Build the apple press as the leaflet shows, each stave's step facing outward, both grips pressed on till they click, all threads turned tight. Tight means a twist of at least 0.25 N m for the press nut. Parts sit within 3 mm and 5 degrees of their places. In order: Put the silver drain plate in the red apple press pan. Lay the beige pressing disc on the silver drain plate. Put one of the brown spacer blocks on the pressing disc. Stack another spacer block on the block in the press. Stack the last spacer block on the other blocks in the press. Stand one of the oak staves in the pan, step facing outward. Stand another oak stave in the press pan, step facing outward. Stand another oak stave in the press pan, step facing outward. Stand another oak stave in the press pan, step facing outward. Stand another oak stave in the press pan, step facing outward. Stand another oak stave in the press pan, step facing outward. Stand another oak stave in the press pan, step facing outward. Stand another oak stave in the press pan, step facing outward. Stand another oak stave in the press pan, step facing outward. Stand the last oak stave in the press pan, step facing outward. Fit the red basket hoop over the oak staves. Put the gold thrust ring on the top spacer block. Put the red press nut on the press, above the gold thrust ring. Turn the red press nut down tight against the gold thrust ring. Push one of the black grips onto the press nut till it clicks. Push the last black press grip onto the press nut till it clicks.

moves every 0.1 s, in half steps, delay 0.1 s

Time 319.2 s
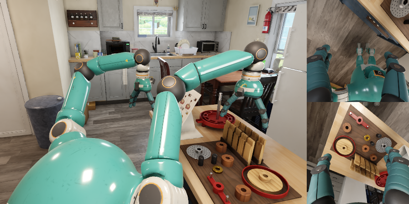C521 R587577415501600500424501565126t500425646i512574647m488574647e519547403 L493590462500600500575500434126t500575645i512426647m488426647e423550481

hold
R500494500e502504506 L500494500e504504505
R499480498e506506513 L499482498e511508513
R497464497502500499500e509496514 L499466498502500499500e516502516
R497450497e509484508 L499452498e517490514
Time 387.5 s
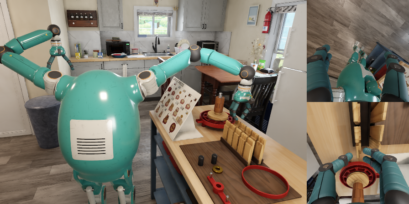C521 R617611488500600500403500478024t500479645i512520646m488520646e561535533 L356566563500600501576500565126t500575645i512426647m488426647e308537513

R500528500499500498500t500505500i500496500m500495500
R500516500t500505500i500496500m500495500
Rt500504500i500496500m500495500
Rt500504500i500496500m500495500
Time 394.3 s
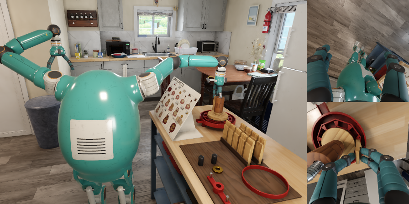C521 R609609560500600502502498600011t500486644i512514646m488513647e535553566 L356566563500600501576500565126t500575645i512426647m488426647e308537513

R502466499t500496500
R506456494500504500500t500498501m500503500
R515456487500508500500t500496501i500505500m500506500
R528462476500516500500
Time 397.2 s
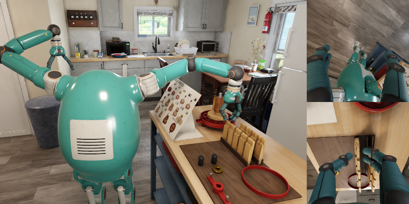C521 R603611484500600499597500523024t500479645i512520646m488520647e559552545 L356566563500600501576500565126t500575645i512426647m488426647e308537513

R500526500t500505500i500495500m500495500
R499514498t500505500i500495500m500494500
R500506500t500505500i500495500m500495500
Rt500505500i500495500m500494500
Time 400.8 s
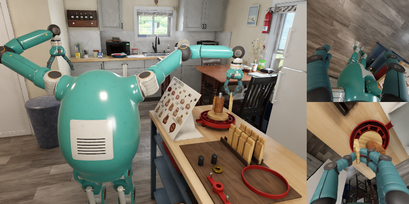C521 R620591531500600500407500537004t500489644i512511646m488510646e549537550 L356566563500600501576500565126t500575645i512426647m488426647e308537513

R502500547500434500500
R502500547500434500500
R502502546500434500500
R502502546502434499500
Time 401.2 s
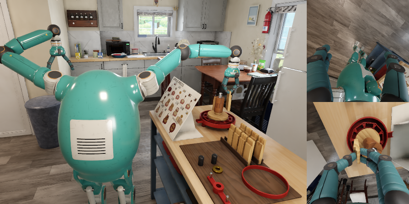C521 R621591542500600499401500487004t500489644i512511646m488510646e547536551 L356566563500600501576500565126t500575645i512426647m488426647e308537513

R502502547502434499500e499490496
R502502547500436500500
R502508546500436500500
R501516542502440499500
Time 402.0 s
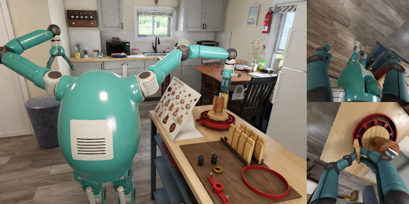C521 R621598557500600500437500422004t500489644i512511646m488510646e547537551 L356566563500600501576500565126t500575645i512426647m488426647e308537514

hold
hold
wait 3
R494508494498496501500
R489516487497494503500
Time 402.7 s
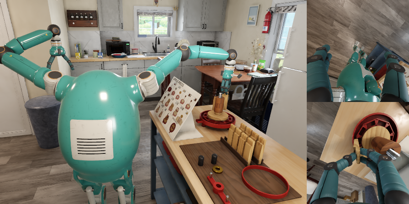C521 R621598557500600500437500423004t500489644i512511646m488510646e547537551 L356566563500600501576500565126t500575645i512426647m488426647e308537514

R491524490497496503500
R494528494
R497528499
R500524500
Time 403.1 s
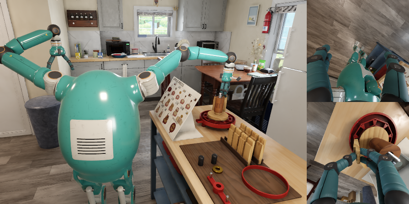C521 R619603555499600498439498421004t500489644i512511646m488510646e546538553 L356566563500600501576500565126t500575645i512426647m488426647e308537514

R501522502
R502520499
R502512499
hold
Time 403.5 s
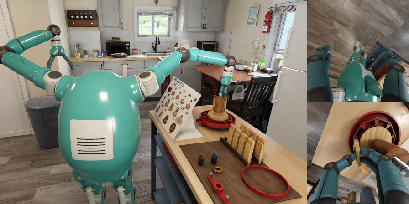C521 R620608555499600498439498421004t500489644i512511646m488510646e547541554 L356566563500600501576500565126t500575645i512426647m488426647e308537514

Rt500525485i500479489m500478489
hold
Rt500519490i500484492m500483492
Rt500507497i500494498m500494498
R501502502t500499500i500501500m500501500
Rt500498500i500502500m500502500
Ri500502500m500502500
hold
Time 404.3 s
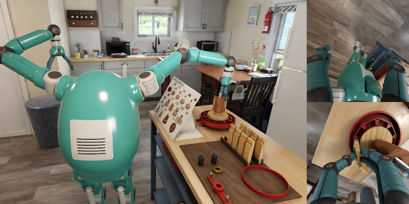C521 R620608555499600498439498421008t500487645i512512646m488512646e547541554 L356566563500600500576500565126t500575645i512426647m488426647e308537514

hold
hold
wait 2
R501484502t500498500i500502500m500502500
R502468499
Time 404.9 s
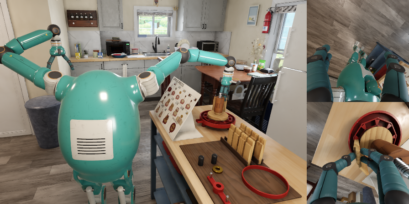C521 R620608556499600498439498421010t500486645i512513646m488513646e547541554 L356566563500600501576500565126t500575645i512426647m488426647e308537514

R504460492500502500500m500503500
R510460484498504501500t500496500i500504500m500505500
R517474476500508500500t500495500i500505500m500505500
R521490466500510500500t500495501m500504500
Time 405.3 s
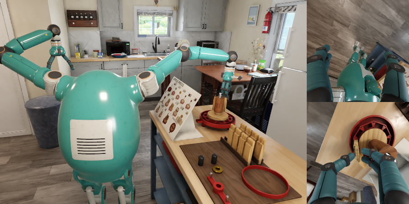C521 R621600553499600498437497422017t500483645i512517646m488517646e547538551 L356566563500600501576500565126t500575645i512426647m488426647e308537514

R520500462500510500500
R516504457500510500500
R511506436500516500500
R508506412501524497500
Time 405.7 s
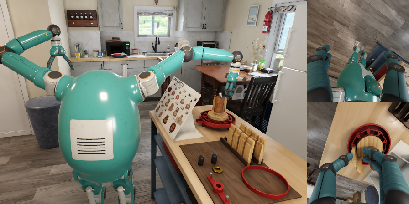C521 R625600544498600498431497428024t500479646i512520646m488520647e551538548 L356566563500600501576500565126t500575645i512426647m488426647e308537514

R501508399501526497500
R494508395500526500500
R489508394500526500500
R490508396500524500500
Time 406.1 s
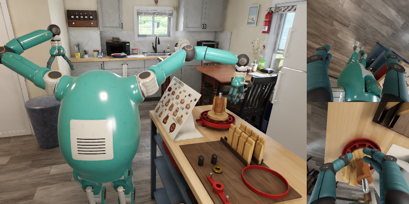C521 R625601522499600499418499443024t500479646i512520646m488520647e554536543 L356566563500600501576500565126t500575645i512426647m488426647e308537514

R490508396499524498500
R488510395499526498500
R488510397500526500500
R489508399500524500500
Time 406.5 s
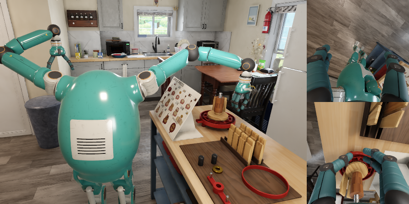C521 R623603499500600500409500459024t500479646i512520646m488520647e558535537 L356566563500600501576500565126t500575645i512426647m488426647e308537514

R489510407500522500500
R491516419499520498500
R494520441499516498500
R497520463500510500500
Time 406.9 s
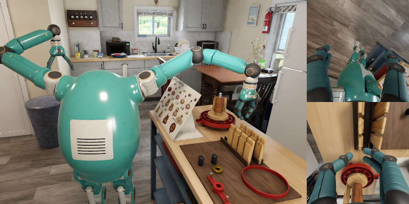C521 R620606480500600500403500475024t500479646i512520646m488520647e564536528 L356566563500600501576500565126t500575645i512426647m488426647e308537514

R499514484
hold
hold
hold
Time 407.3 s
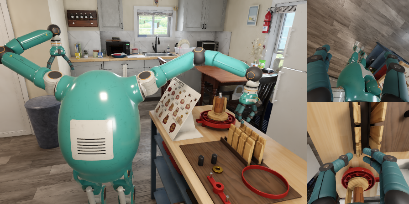C521 R620609477500600500403500477024t500479646i512520646m488520647e566537525 L356566563500600501576500565126t500575645i512426647m488426647e308537514

hold
R500516500
R502534499t500504500i500497501m500496500
R502536499t500505500i500496501m500495500
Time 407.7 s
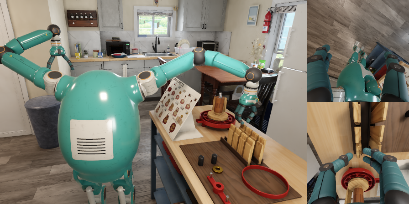C521 R620611477500600500403500477024t500479646i512520646m488520647e566538525 L356566563500600501576500565126t500575645i512426647m488426647e308537514

R500528500t500505500i500496500m500495500
R498516501t500505500i500494500m500495500
Rt500505500i500494500m500495500
Rt500505500i500495500m500495500
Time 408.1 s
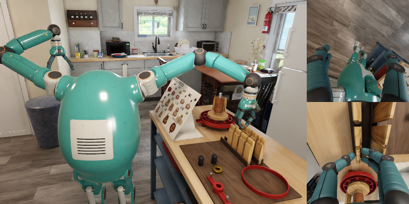C521 R620616477500600500403500477012t500486646i512514647m488514647e566539524 L356566563500600501576500565126t500575645i512426647m488426647e308537514

Rt500505500i500494500m500495500
Rt500505498i500496499m500496499
Rt500516492i500488494m500488494
Rt500525485i500480490m500481490
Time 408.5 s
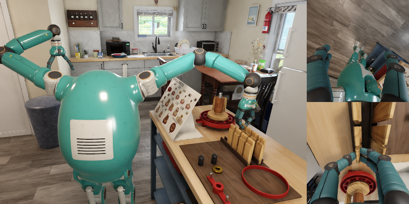C521 R620616477500600500403500477007t500488646i512511647m488511647e566538524 L356566563500600501576500565126t500575645i512426647m488426647e308537514

Rt500528482i500478488m500478488
R502496499t500528483i500478489m500478489
R502484499t500527484
R500468500
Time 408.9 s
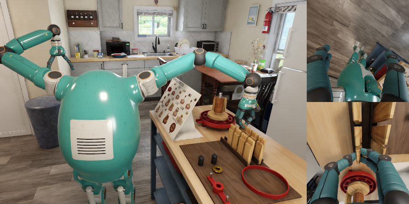C521 R620616477500600500403500477004t500490645i512511646m488510646e566539524 L356566563500600501576500565126t500575645i512426647m488426647e308537514

R499456504500504500500
R501452510500512500500
R504460526500532500500
R504472541500552500500
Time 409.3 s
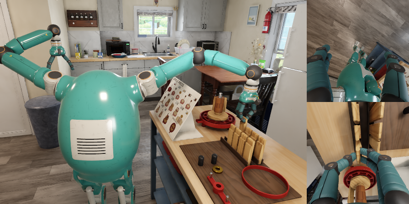C521 R621606478500600500401500484004t500490645i512511646m488510646e565537526 L356566563500600501576500565126t500575645i512426647m488426647e308537514

R505482549500562500500
R506488551500566500500
R506488553500568500500
R506490553500566500500
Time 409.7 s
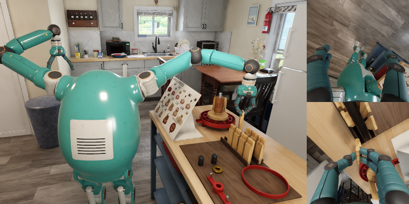C521 R622602489501600500405501531004t500490645i512511646m488510646e562538532 L356566563500600501576500565126t500575645i512426647m488426647e308537514

R506492553500566500500
R506490553501568502500
R506490553501568502500
R506490551500568500500
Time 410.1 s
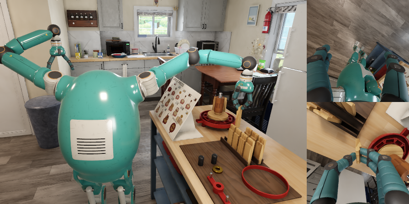C521 R623600501500600500432500574004t500490645i512511646m488510646e560540538 L356566563500600501576500565126t500575645i512426647m488426647e308537514

R506490551500568500500
R506490553500568500500
R506492553500566500500
R506492551502568499500
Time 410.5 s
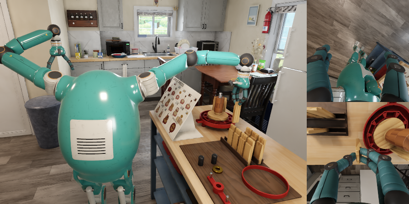C521 R624598512500600499477501597004t500490645i512511646m488510646e557543543 L356566563500600501576500565126t500575645i512426647m488426647e308537514

R506490551502568499500
R506490553500568500500
R506490553500568500500
R506490553500568500500
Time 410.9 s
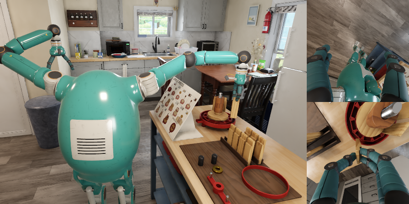C521 R626596523500600500527500596004t500490645i512511646m488510646e556545547 L356566563500600501576500565126t500575645i512426647m488426647e308537514

R506490551500568500500
R506490551500568500500
R506490551502568499500
R506492553502568499500
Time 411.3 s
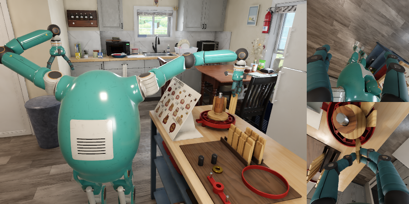C521 R627594535500600500571500571004t500490645i512511646m488510646e555547549 L356566563500600501576500565126t500575645i512426647m488426647e308537514

R506498551500566500500
R507506548500562500500
R506520532500542500500
R502528514502520499500
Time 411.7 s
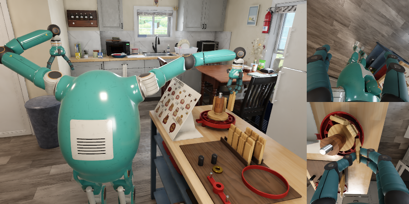C521 R628595545500600500595500531004t500490645i512511646m488510646e555549549 L356566563500600501576500565126t500575645i512426647m488426647e308537514

R499520504502508499500
hold
hold
R500500500
hold
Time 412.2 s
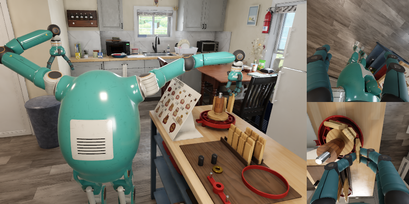C521 R628598546500600501597500526004t500490645i512511646m488510646e555551550 L356566563500600501576500565126t500575645i512426647m488426647e308537514

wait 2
R495510497499500498500
R488520495499498496500
R489526497499498496500
R493528498
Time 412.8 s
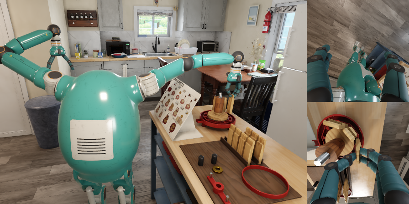C521 R627600546502600500596498526004t500490645i512511646m488510646e553552553 L356566563500600501576500565126t500575645i512426647m488426647e308537514

R497528499
R497526499
R498522501
R497518499
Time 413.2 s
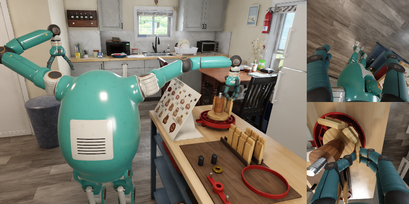C521 R626607546502600500596498527004t500490645i512511646m488510646e551555555 L356566563500600501576500565126t500575645i512426647m488426647e308537514

R497512499
hold
hold
hold
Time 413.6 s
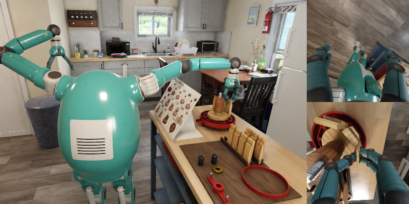C521 R625609546503600500596498527004t500490645i512511646m488510646e551557556 L356566563500600501576500565126t500575645i512426647m488426647e308537514

Rt500514494i500488495m500488495
Rt500499500i500499500m500499500
Rt500499500i500501500m500501500
R502504499t500498500i500503500m500503500
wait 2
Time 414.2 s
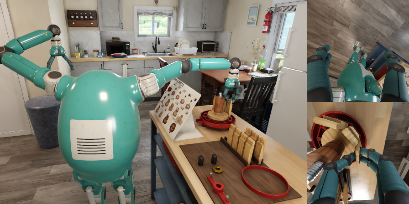C521 R626609546502600500596498527009t500487645i512513647m488512647e551557556 L356566563500600500576500565126t500575645i512426647m488426647e308537514

hold
hold
Rt500499499
R501498502
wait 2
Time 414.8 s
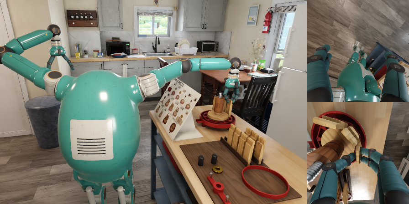C521 R626609546502600500596498527011t500486644i512514647m488514646e551557555 L356566563500600501576500565126t500575645i512426647m488426647e308537514

R502500499t500499501
hold
hold
R500486500t500497500i500503500m500503500
R499470498
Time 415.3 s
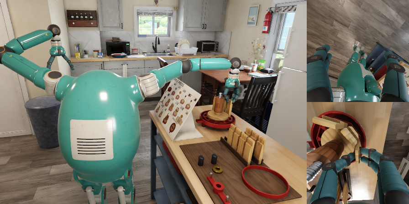C521 R626609546502600500596498527012t500485645i512514647m488514646e551557555 L356566563500600501576500565126t500575645i512426647m488426647e308537514

R498464492t500498500i500502500
R498466480t500496500i500504500m500504500
R496476461m500504500
R496488440500502500500
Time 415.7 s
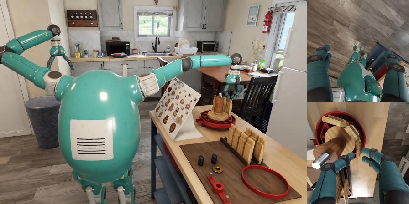C521 R626602544502600500596498527018t500482645i512517647m488517646e551553554 L356566563500600501576500565126t500575645i512426647m488426647e308537514

R495498420
R493504406501502502500
R490506402
R487508399
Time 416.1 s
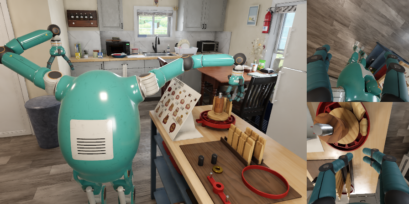C521 R624601527502600500597498525024t500479645i512520647m488520647e554552551 L356566563500600501576500565126t500575645i512426647m488426647e308537514

R481508401498502501500
R475506403
R470506405
R465508408501502502500
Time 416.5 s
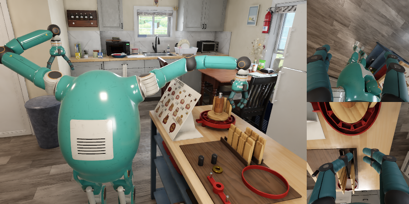C521 R620602505502600500597498524024t500479645i512520647m488520647e558551546 L356566563500600501576500565126t500575645i512426647m488426647e308537514

R459508410
R458508413
R460510420498502501500
R466514433
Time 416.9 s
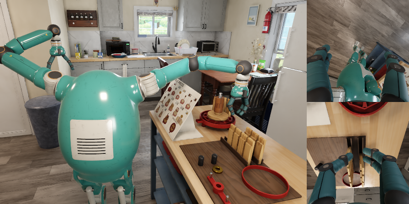C521 R612604485501600501597499524024t500479645i512520647m488520647e562550540 L356566563500600501576500565126t500575645i512426647m488426647e308537514

R476518451
R486520469
R494514487
hold
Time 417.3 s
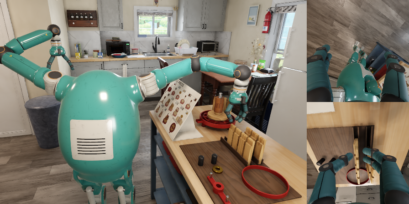C521 R606608474501600500597499523024t500479645i512520647m488520647e565550536 L356566563500600501576500565126t500575645i512426647m488426647e308537514

hold
hold
hold
R499518498
R501536496t500504500i500496500m500496500
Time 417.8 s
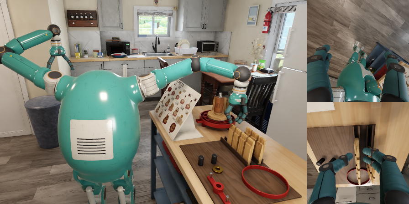C521 R606609474501600500597499523024t500479645i512520647m488520647e565550536 L356566563500600501576500565126t500575645i512426647m488426647e308537514

R501538496i500495500m500495500
R499530498t500504500i500495500
R500516500t500504500i500495500m500495500
Rt500504500i500495500m500495500
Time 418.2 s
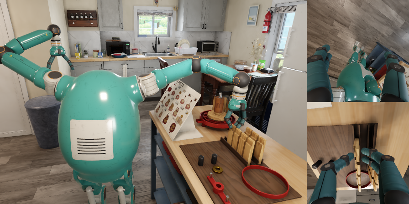C521 R606616473500600500597500523016t500483645i512516647m488516647e566551535 L356566563500600501576500565126t500575645i512426647m488426647e308537514

Rt500504500i500495500m500495500
Rt500504500i500495500m500495500
Rt500499500i500494500m500495500
Rt500505498i500495498m500496498
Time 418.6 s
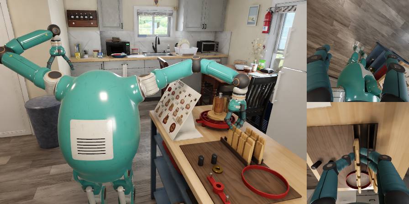C521 R606617473501600500597499523008t500486646i512511647m488512647e566551535 L356566563500600501576500565126t500575645i512426647m488426647e308537514

Rt500517492i500488494m500489494
Rt500527485i500482490m500482491
R500498500t500528484i500480489m500480490
R500484500i500479489
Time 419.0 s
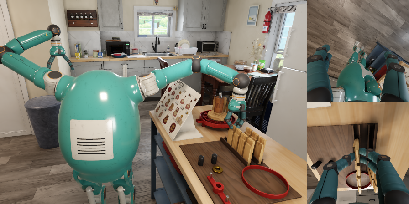C521 R606617473501600500597499523005t500488645i512509646m488510646e566551535 L356566563500600501576500565126t500575645i512426647m488426647e308537514

R498468501m500479490
R499456503499498503500
R502452508499490503500
R510458524500470500500
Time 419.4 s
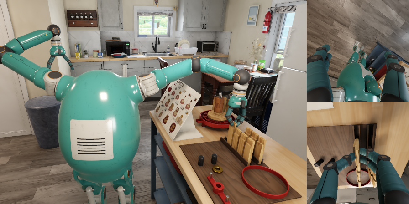C521 R606611473500600499597500523004t500488645i512509646m488509646e565550536 L356566563500600501576500565126t500575645i512426647m488426647e308537514

R515470541500452500500
R518480551500440500500
R519486553500434500500
R519488553500434500500
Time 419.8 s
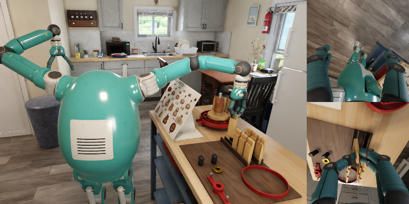C521 R609603481500600499585500553004t500488645i512509646m488509646e562548539 L356566563500600501576500565126t500575645i512426647m488426647e308537514

R519488555501434502500
R519488555501434502500
R519488555502434499500
R519488555502434499500
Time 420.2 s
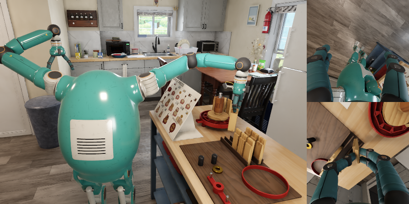C521 R613601493500600499549501587004t500488645i512509646m488509646e559546543 L356566563500600501576500565126t500575645i512426647m488426647e308537514

R519488555500434500500
R520490557500434500500
R519490555500434500500
R519488553500434500500
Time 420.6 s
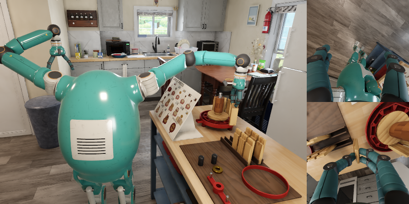C521 R617598505500600500500500600004t500488645i512509646m488509646e555544546 L356566563500600501576500565126t500575645i512426647m488426647e308537514

R519488555502434499500
R519488555502434499500
R519488555500434500500
R519488555500434500500
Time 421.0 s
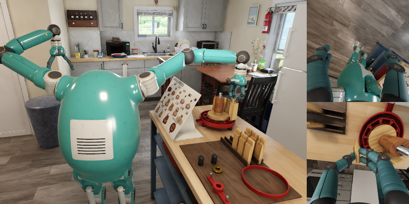C521 R622596517500600500452500587004t500488644i512509646m488509646e554541547 L356566563500600501576500565126t500575645i512426647m488426647e308537514

R519490553500434500500
R519496553500436500500
R518504549502440499500
R513518534502460499500
